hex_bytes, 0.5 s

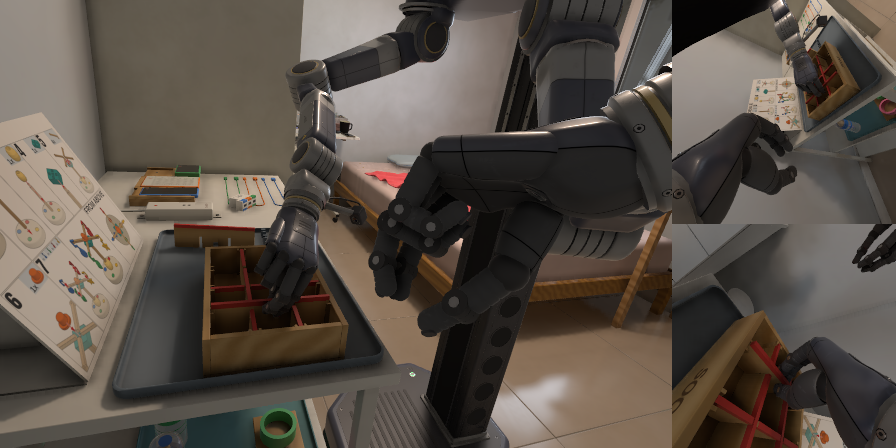R -60 305 461, -41 88 -23, 29 -12 -95, 0, tips 15 39 124, 24 54 126, 7 55 125, -9 40 59, -20 38 54. L 66 127 215, -48 87 -14, 54 17 -82, 20, tips 15 -29 124, 24 -64 125, 7 -65 125, -10 -40 66, -21 -39 60. Base. Camera 1150, 4 35 94, 99 -10 0

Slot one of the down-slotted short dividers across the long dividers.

83D7F0878800800800FED7F176383B81384D81C80C84181F8008008007F2802804800800800800800800C98800800800800800800800800800800800800800800800800800800
